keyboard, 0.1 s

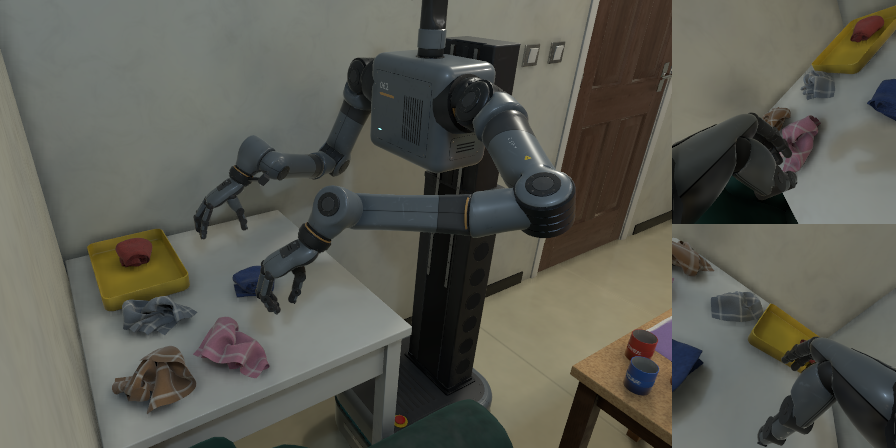R -295 597 1137, 0 100 0, -93 -1 -37, 92, tips 17 -7 123, 29 102 124, 6 102 125, -18 102 122. L -103 567 788, -1 100 -1, 96 1 27, 19, tips 17 -29 123, 25 -65 125, 6 -65 124, -14 -65 121. Base. Camera 1477, 0 46 89, 100 0 0

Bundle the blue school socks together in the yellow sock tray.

R> d8 s10 z4 middle 0 1 0 ring 0 1 0 L> x1
